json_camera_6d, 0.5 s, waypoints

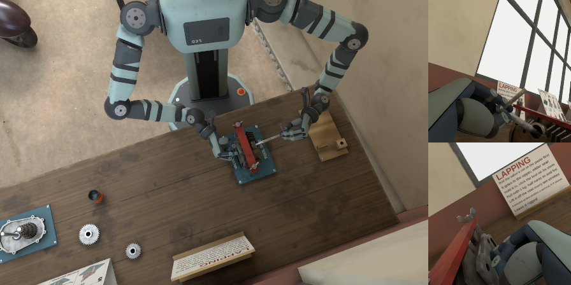R 85 36 1302, 97 23 9, -19 94 -28, 0, tips 17 37 67, 14 41 105, 5 37 62, -8 34 55. L 240 -31 1272, -94 34 6, -19 -65 73, 0, tips 12 -36 102, 21 -45 105, 5 -39 103, -9 -36 47. Base. Camera 1335, -2 -31 -95
{"right": {"position": [0.085, 0.036, 1.302], "rotation": [0.154, -0.257, -0.954, -0.194, 0.939, -0.285], "gripper": 0.000, "thumb": [0.017, 0.037, 0.067], "index": [0.014, 0.041, 0.105], "middle": [0.005, 0.037, 0.062], "ring": [-0.008, 0.034, 0.055]}, "left": {"position": [0.240, -0.031, 1.272], "rotation": [-0.293, -0.675, -0.677, -0.188, -0.653, 0.733], "gripper": 0.000, "thumb": [0.012, -0.036, 0.102], "index": [0.021, -0.045, 0.105], "middle": [0.005, -0.039, 0.103], "ring": [-0.009, -0.036, 0.047]}, "base": [0.000, 0.000, 0.000]}

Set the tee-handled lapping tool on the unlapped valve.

{"right": {"position": [0.099, 0.025, 1.300], "rotation": [0.143, -0.264, -0.954, -0.162, 0.945, -0.286], "gripper": 0.000, "thumb": [0.018, 0.037, 0.068], "index": [0.020, 0.017, 0.091], "middle": [0.005, 0.037, 0.062], "ring": [-0.008, 0.034, 0.055]}, "left": {"position": [0.234, -0.029, 1.273], "rotation": [-0.291, -0.676, -0.677, -0.186, -0.654, 0.733], "gripper": 0.000, "thumb": [0.019, -0.070, 0.078], "index": [0.014, -0.022, 0.093], "middle": [0.003, -0.022, 0.092], "ring": [-0.009, -0.035, 0.047]}, "base": [0.000, 0.000, -0.001]}
